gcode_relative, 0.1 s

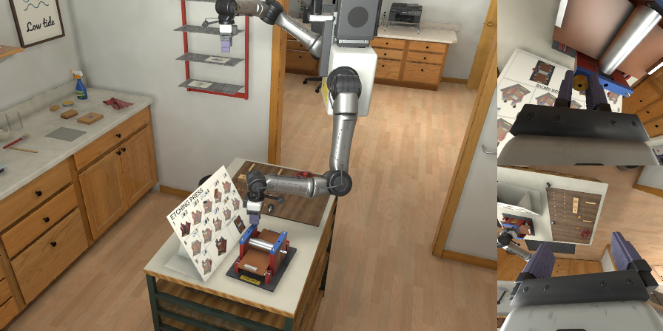R 544 -87 699, 0 0 -100, 0 -100 0, 94. L 382 496 166, 1 0 -100, 13 99 0, 24. Base. Camera 345 1841 1195, 4 -86 -50, -100 -5 1

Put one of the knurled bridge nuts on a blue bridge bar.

T2 G91 G1 X-0.1 Y-0.2 Z-2.4 A0.0 B0.0 C0.0 S0.0
